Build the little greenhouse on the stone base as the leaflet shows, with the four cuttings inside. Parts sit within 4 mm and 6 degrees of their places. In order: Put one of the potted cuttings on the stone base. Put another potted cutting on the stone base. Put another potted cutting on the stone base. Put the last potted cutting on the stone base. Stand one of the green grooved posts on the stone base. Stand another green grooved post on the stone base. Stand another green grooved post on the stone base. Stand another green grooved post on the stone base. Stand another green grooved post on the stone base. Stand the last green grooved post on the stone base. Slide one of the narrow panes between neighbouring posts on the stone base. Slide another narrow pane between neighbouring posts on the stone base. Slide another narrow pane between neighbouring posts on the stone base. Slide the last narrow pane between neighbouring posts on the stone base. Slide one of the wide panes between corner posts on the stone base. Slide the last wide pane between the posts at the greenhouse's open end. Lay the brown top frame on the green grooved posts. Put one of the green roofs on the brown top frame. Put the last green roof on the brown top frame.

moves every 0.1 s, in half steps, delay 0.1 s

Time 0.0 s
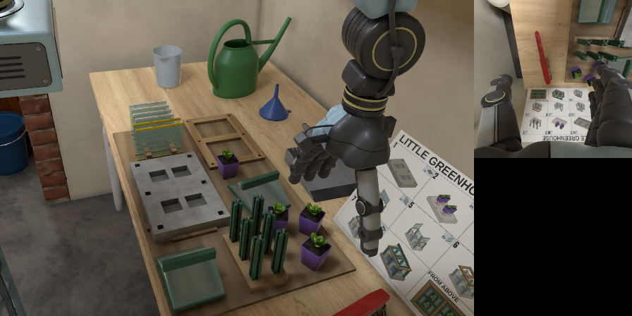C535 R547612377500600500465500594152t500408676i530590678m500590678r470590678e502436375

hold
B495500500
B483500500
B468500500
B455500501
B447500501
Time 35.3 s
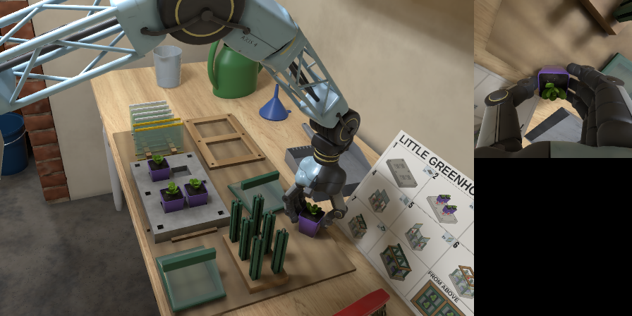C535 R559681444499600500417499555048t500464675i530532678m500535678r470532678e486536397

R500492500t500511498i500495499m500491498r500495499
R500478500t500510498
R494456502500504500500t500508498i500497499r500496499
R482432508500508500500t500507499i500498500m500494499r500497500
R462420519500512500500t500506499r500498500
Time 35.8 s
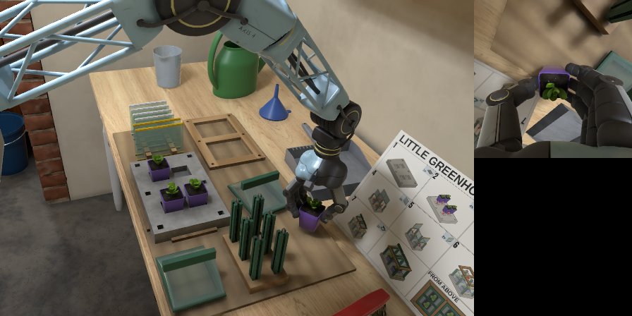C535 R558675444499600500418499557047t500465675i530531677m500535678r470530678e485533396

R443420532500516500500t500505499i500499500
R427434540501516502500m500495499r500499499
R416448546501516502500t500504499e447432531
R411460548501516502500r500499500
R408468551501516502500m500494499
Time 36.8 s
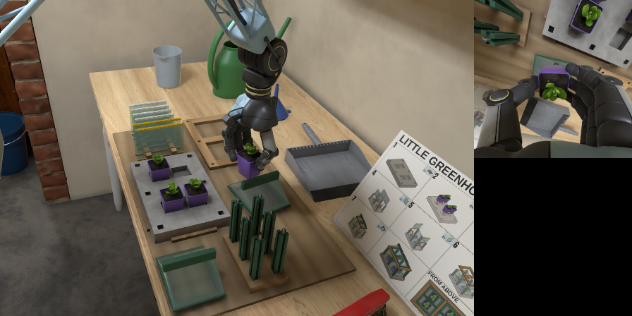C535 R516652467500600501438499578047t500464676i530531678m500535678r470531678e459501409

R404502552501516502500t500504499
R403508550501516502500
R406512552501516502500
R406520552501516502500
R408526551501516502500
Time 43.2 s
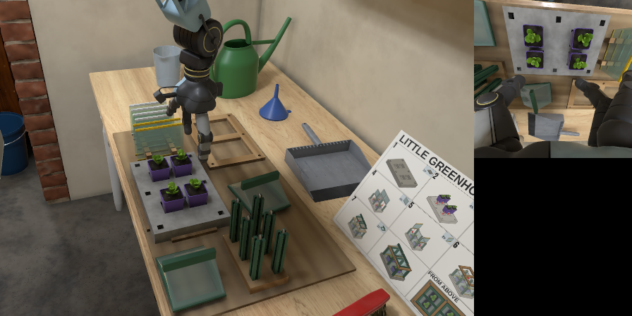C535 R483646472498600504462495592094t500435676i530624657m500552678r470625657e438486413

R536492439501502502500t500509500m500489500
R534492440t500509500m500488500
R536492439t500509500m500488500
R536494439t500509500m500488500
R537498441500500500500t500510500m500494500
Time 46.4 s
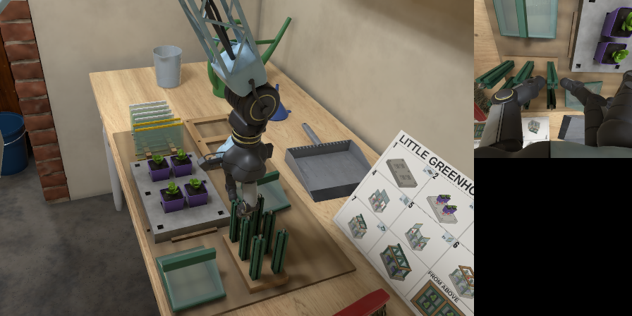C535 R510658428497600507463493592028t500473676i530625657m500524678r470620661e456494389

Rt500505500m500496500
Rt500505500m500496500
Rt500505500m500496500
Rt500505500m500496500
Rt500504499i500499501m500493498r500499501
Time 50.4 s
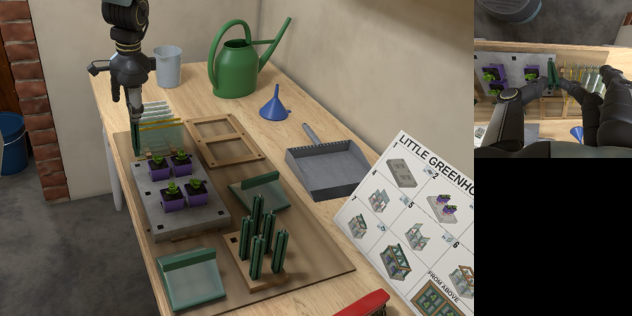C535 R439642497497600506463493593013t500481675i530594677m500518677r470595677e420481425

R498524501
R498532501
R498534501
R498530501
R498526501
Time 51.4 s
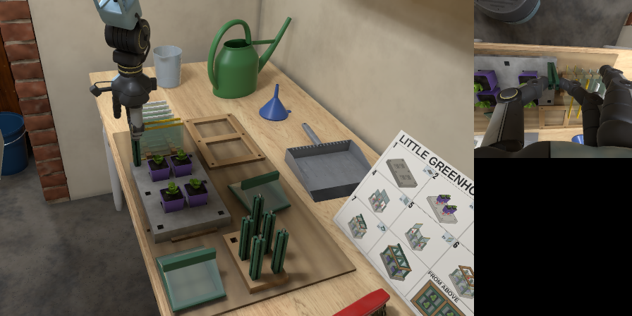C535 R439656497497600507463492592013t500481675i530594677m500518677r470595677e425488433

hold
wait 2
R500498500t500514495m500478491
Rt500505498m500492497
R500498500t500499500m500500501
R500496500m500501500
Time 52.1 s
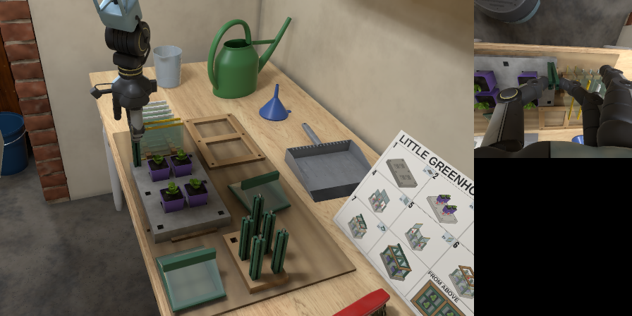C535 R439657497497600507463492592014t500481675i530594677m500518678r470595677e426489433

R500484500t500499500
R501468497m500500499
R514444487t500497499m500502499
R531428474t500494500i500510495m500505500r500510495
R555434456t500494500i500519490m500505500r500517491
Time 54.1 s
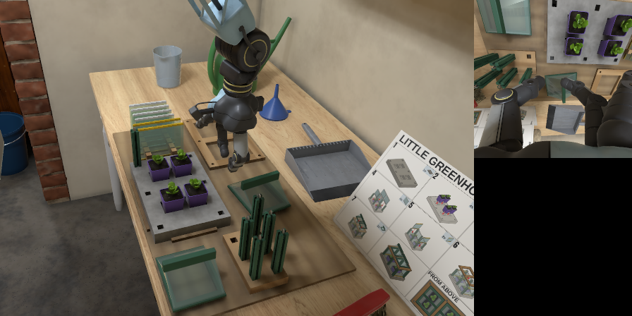C535 R506641445496600507463492592029t500473675i530625657m500525678r470623658e447487391

R569540449
R550546461
R527548480
R508548493
R500542500
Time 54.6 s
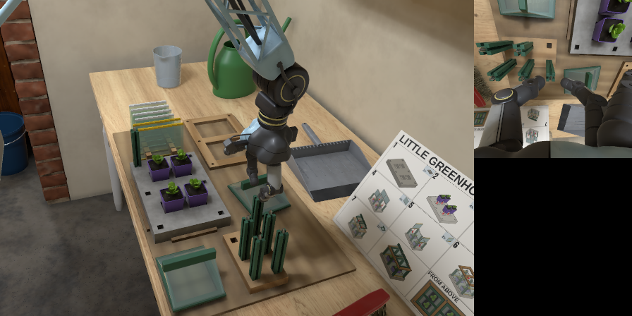C535 R522652433496600507463492592029t500473675i530625657m500525678r470623658e460496386

R498534501
R498518501499500498500
R498506501
hold
hold
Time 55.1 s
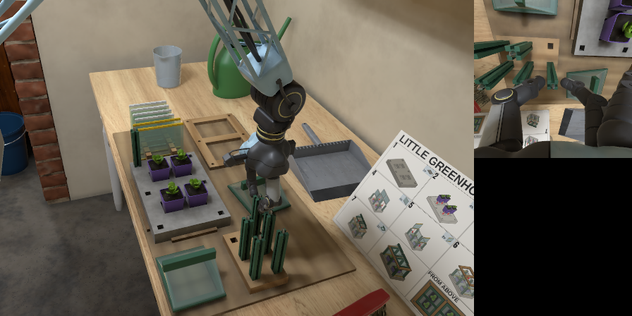C535 R522659434497600507463492592029t500473675i530625657m500525678r470623658e463500388

Rt500501500m500499500
Rt500504500m500496500
Rt500508500m500493500
Rt500501500m500498500
Rt500508497i500498502m500487495r500499501
Rt500501500i500500499m500499500r500501498
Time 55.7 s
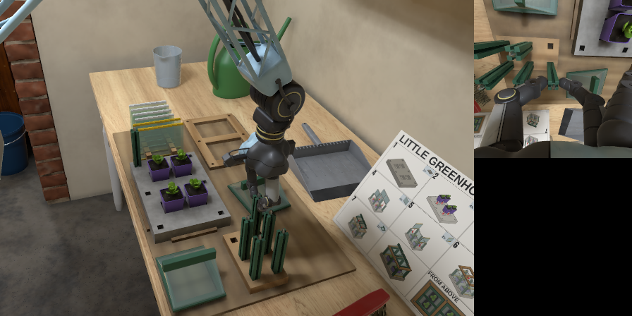C535 R522659434497600507463493592019t500478675i530625657m500520678r470623658e463500388

hold
Rt500508497i500499501m500488496r500499500
Rt500517493i500497502m500474488r500498502
Rt500521491i500494504m500468484r500496504
R500498500i500492506m500470485r500495504
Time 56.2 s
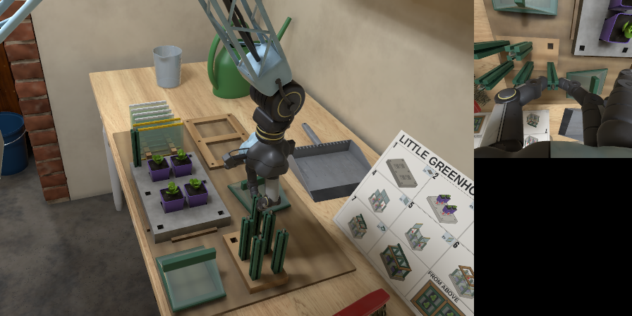C535 R522659434497600507463493592014t500479675i530620661m500517677r470617663e463500388

R500486500t500521491i500492506m500469485r500494505
R500470500i500492505r500493505
R499454503i500492505
R494446508i500492505m500469484r500496503
R481448532i500492505
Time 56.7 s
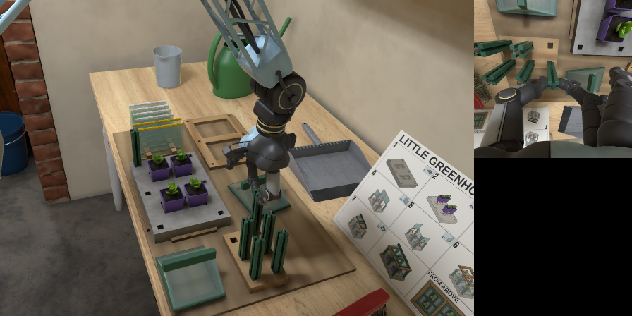C535 R522653434497600507463493592013t500480675i530607670m500516677r470609669e460497387

R465456559
R453464580i500496502r500500499
R448472588
R445478593r500500499
R446482595i500498501r500494503
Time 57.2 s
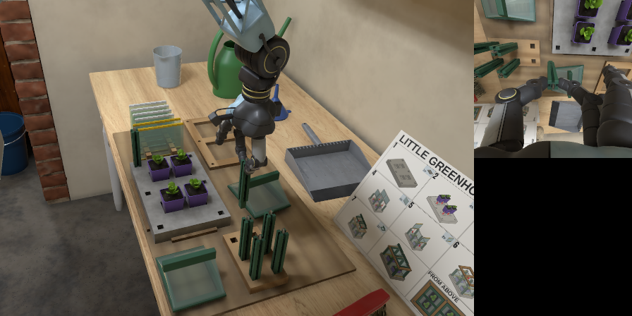C535 R513642449497600507463493593013t500480675i530599675m500516677r470606671e451490394

R446484595r500492505
R446488595r500492504
R444490596
R444494596e477500557
R444494594r500497501
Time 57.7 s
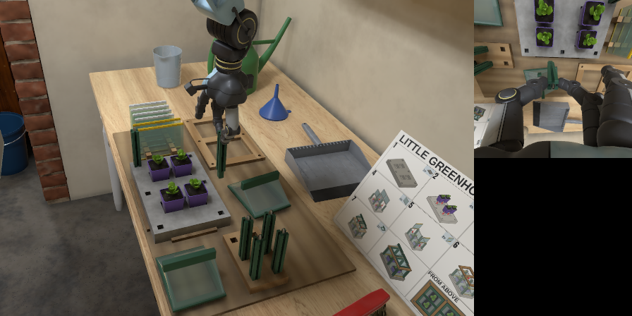C535 R498639474497600507463493593013t500480675i530597676m500516677r470598675e445489407

R444496594
R445500593
R445504593
R449508590503500501500
R455512579
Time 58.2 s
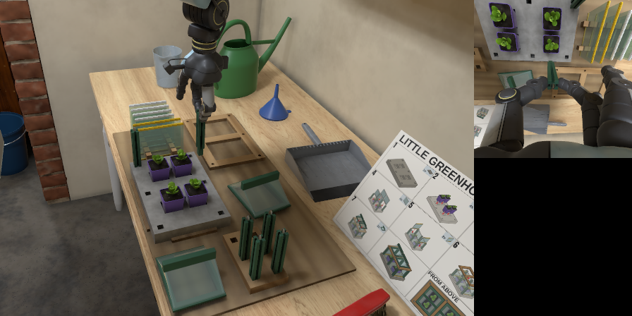C535 R483638499497600506463493593013t500480675i530597676m500516677r470595676e440491422

R471518550
R483520525
R494512508
hold
hold
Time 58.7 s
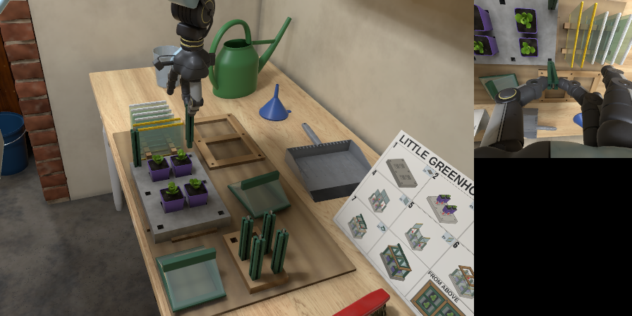C535 R476642512497600507463492593013t500480675i530597676m500516677r470595676e439495430

R500500500
R500502500
R500510500
R501522497
R501530497
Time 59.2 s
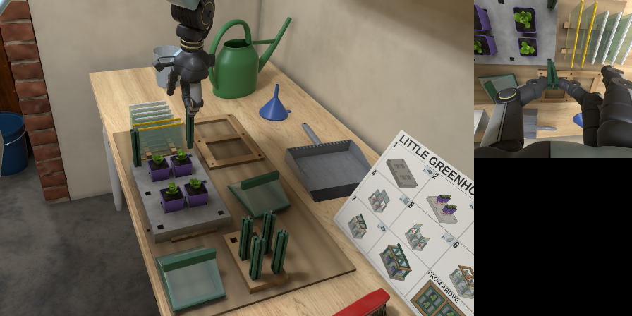C535 R476644512497600508463492592013t500480675i530597676m500516677r470595676e439495431

R502532499
R500528500
R500524500
R498526501497500499500
R497530503497500497500
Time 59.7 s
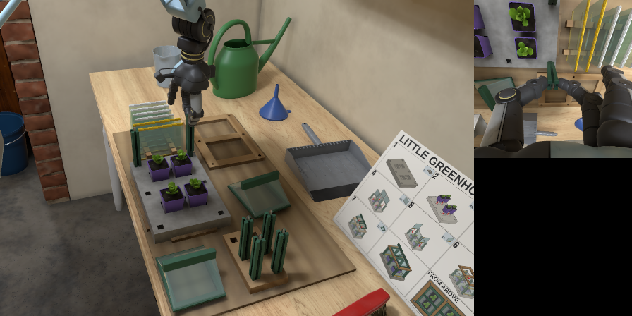C535 R476651511496600507463492593013t500480675i530597676m500516677r470595676e442499433

R497528503
R500522500
hold
R500504500
hold
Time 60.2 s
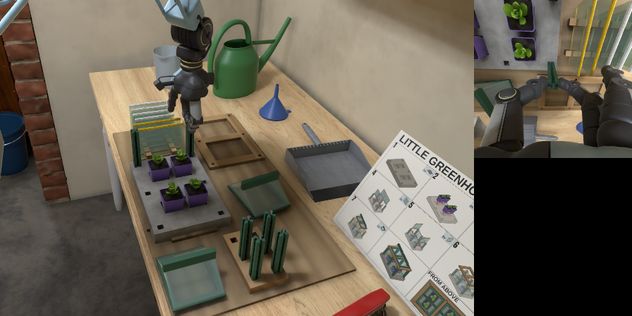C535 R476657512498600506463494593013t500480674i530597676m500516677r470595676e443502437

hold
R500500500t500516494m500476489
Rt500505498m500491497
R500500500t500499500m500500501
R500498500m500501500
R500486500t500499500
R500472500m500500499
R501454497t500497500m500502499
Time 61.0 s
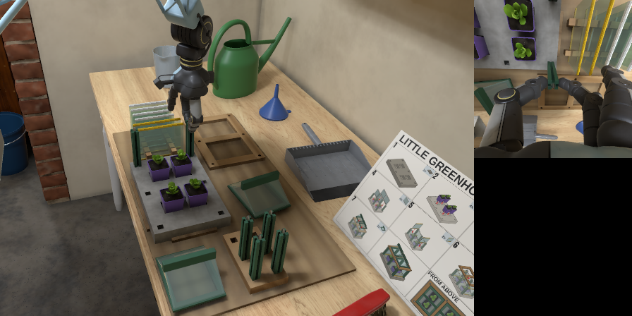C535 R476655512498600506463494593018t500478675i530597676m500519677r470595676e442502437

R503444490
R512446468t500497500
R523458439i500512493m500503500r500513493
R533472417t500498501i500520488m500503501r500517491
R539480404i500520487m500503501r500517490
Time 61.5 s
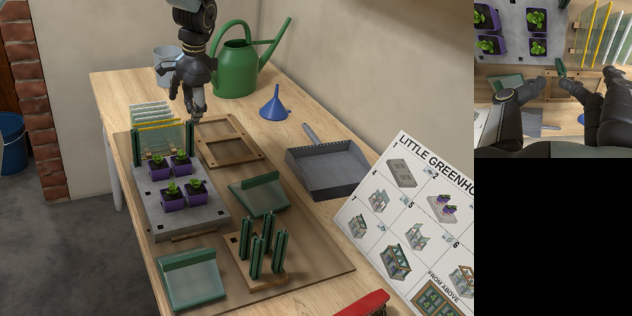C535 R479643503498600506463494593024t500475675i530603672m500522677r470602673e439494428

R539486400i500513490m500502501r500515490
R539490400t500499500i500506495r500513490
R539494398i500508493r500510492
R539496398i500507494
R539498400
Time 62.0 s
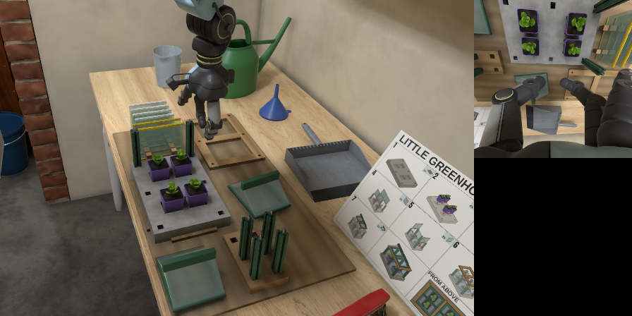C535 R490640477498600507463493593027t500473676i530621661m500524678r470623658e441487411

R539500400i500503497
R541502399
R539504398i500503497
R539506400
R539508400
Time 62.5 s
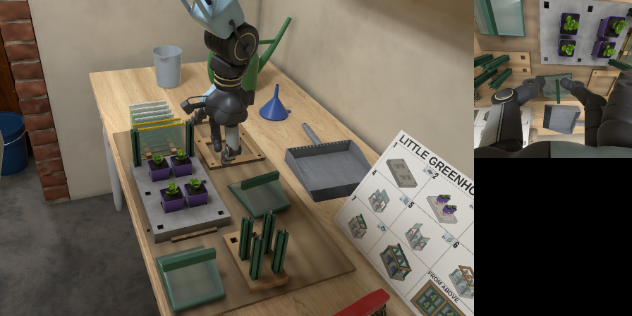C535 R501640450498600506463493592028t500473676i530622660m500524678r470624657e443485396

R539512400501500502500
R539516400
R540520402e517510458
R536526407
R528534427
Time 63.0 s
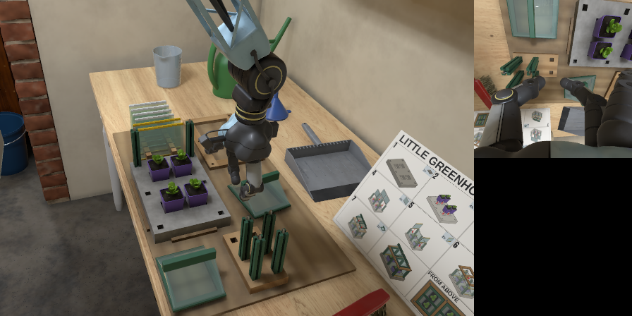C535 R511644424497600507463492592028t500473676i530622659m500524678r470624657e448486382

R520540447
R510544473
R502546495
R501542502
R500532500
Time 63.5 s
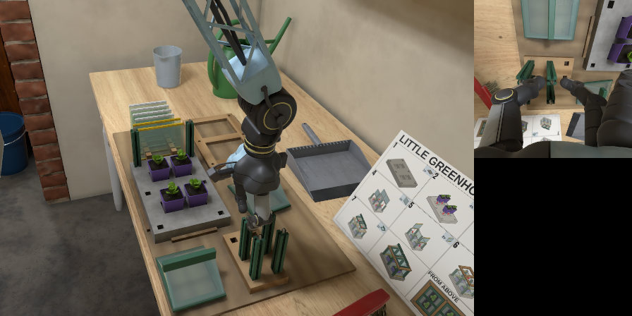C535 R515655414497600507463492592028t500473676i530622659m500524678r470624657e456492377

R499516498
hold
R500500500
hold
Rt500501500i500503498m500499500
Rt500504500m500496500
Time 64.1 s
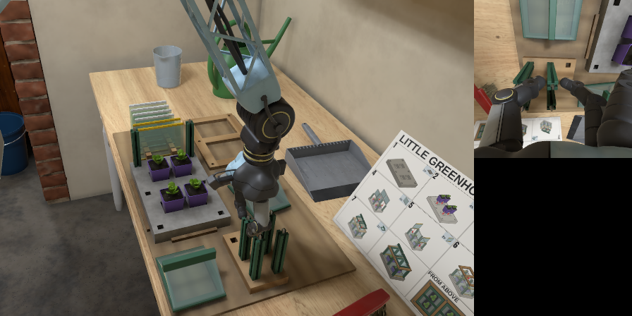C535 R515659414497600507463493593028t500473676i530622659m500524678r470624657e458495378

hold
Rt500504500m500496500
Rt500504500m500496500
Rt500504500m500496500
Rt500504500m500496500
Rt500507498i500497502m500488496r500498502
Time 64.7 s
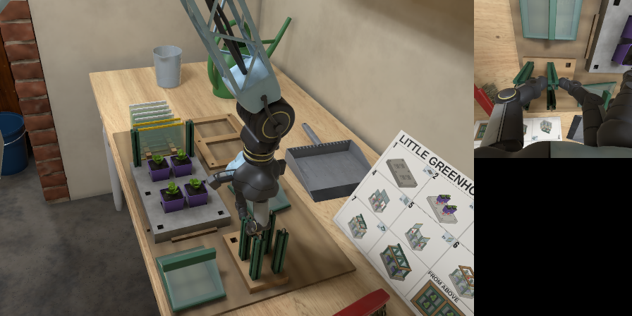C535 R515659414497600507463493593017t500479676i530625657m500519678r470624657e458495378

Rt500515494i500493506m500476489r500493506
Rt500520490i500492506m500468483
R500498500t500519492i500492506m500472486r500492506
R500488500t500519492i500492506m500471486r500492506
R500474500t500520492i500492505m500470486r500492506
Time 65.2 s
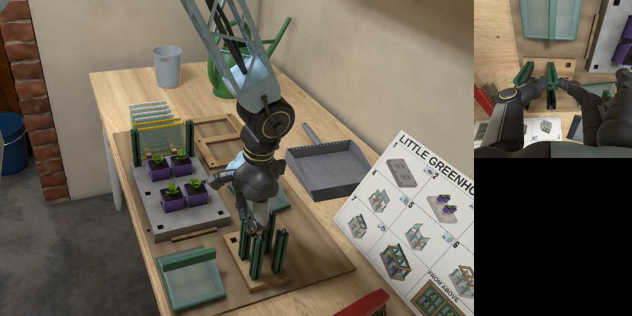C535 R515658414497600507463493593013t500480675i530615664m500517677r470616664e458495378

R498456501i500492505m500470485r500492505
R495442504i500492505r500492505
R481432517t500519492i500492504r500492505
R461430533i500492504m500470486r500492505
R442436546i500493504m500471486r500494503
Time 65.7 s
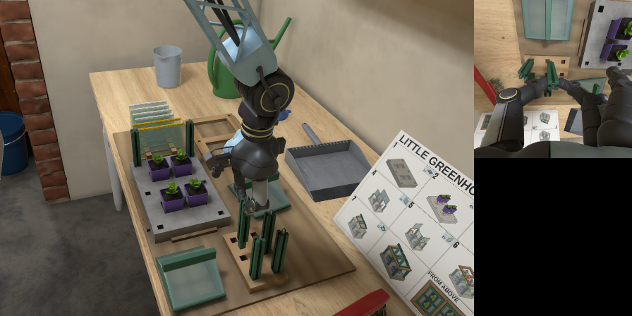C535 R512645417497600507463493592013t500481675i530602672m500517677r470604672e450488377

R432444555
R427456559t500518492i500496503
R424464560i500496502r500497501
R422470563
R423472565
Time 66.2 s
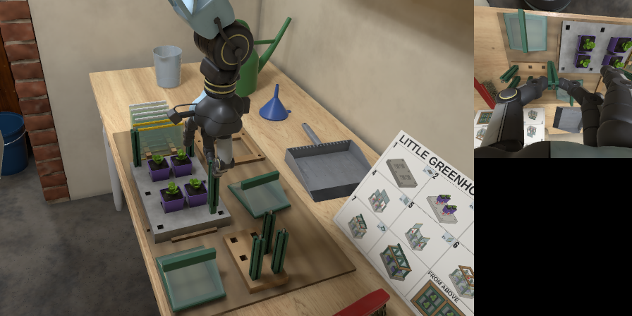C535 R493632431498600507463493593013t500481675i530595676m500517677r470597675e433477383

R422478563r500498501
R420484564
R419488566
R419492566
R420500564
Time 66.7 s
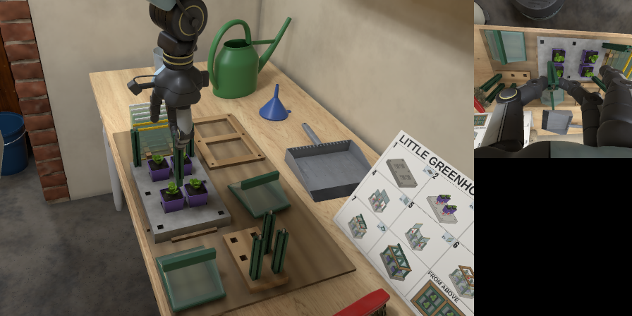C535 R472627449498600506463493593013t500481675i530594677m500517677r470595676e420472389

R422508563
R425522560
R432536555
R456550537
R479556518
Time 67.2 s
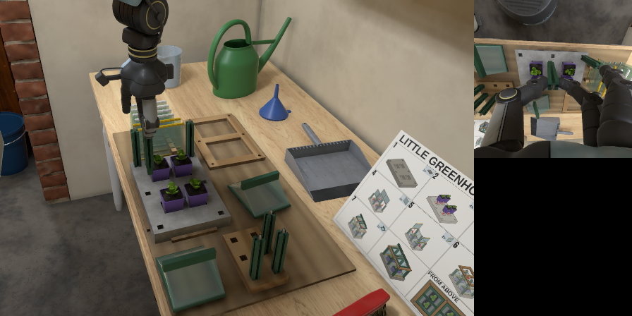C535 R453633464497600506463493593013t500481675i530594677m500517677r470595677e417472398

R493550505
R498534501
R500516500
hold
R500500500
